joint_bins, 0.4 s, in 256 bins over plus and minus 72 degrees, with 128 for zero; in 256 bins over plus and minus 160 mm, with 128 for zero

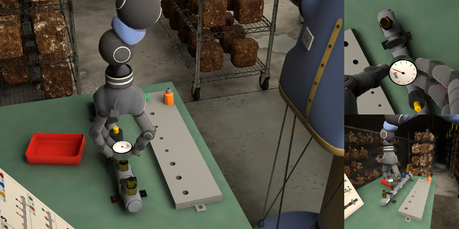R joints 126 4 -119 100 -58 31 -152, 704 138 103, 0 1 -100, 92 -38 0, 41, tips 0 -32 176, 15 32 178, -15 31 178. Torso joints 572. Camera 832 1075 862, -21 -79 -58, -97 25 1

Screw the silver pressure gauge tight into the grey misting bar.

127 128 128 128 128 127 128 44 128 128 128 128 128 128 128 128 128 128
